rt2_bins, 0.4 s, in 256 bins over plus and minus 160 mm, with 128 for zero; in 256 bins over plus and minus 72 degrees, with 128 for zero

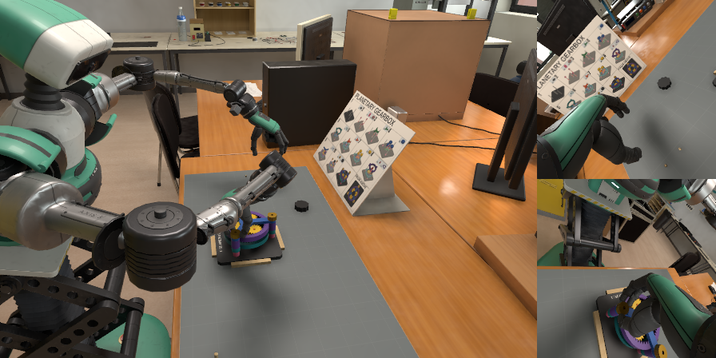R 456 -58 826, 0 0 -100, -73 68 0, 21, tips 13 28 123, 25 65 125, 5 64 124, -10 43 56, -22 42 51. L 596 297 861, 0 0 -100, -96 28 0, 67, tips 15 -6 124, 24 -88 125, 6 -87 125, -10 -40 66, -21 -39 60. Base. Camera 401 -784 1377, 16 86 -49, 98 -17 2

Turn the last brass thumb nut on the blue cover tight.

0 128 128 129 128 128 140 199 129 128 128 128 128 128 128 128 128 128 128 128 128 128 128 128 128 128 128 128 128 79 128 128 128 128 128 128 128 128 128 128 128 128 128 128 128 128 128 128
